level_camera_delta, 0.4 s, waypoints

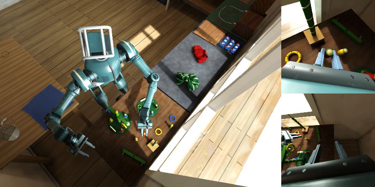R -265 995 88, 58 75 -33, -50 0 -87, 46. L 80 1244 236, 2 76 -65, -100 0 -3, 22. Base. Camera 1322, 4 90 43, 100 -4 0

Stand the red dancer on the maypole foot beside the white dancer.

R500500500500500500500 L481468659501511500478
